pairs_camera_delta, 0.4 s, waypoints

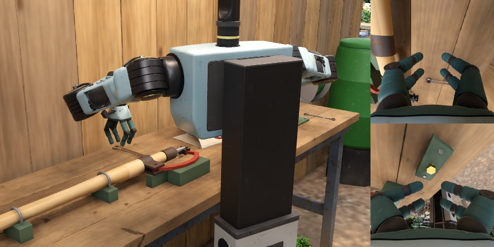R 200 97 1751, -6 100 -5, 98 5 -17, 27, tips 19 -22 109, 19 22 109, -19 22 109, -19 -22 109. L -238 62 1708, 0 97 23, -85 -12 51, 34, tips 19 25 131, 19 -25 131, -19 -25 131, -19 25 131. Base. Camera 681, 0 -96 -30

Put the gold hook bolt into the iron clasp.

R: position x=+0 y=+0 z=+0 grip=+1 thumb thumb_x=+0 thumb_y=+0 thumb_z=+0 index index_x=+0 index_y=+1 index_z=+0 middle middle_x=+0 middle_y=+0 middle_z=+0 ring ring_x=+0 ring_y=+0 ring_z=+0 | L: position x=-59 y=+0 z=+24 rotation rx=+4.1 ry=-7.1 rz=-2.9 grip=+1 thumb thumb_x=+0 thumb_y=+0 thumb_z=+0 index index_x=+0 index_y=-1 index_z=+0 middle middle_x=+0 middle_y=+0 middle_z=+0 ring ring_x=+0 ring_y=+0 ring_z=+0 | base forward=+0 left=+0 turn_left=+0.0
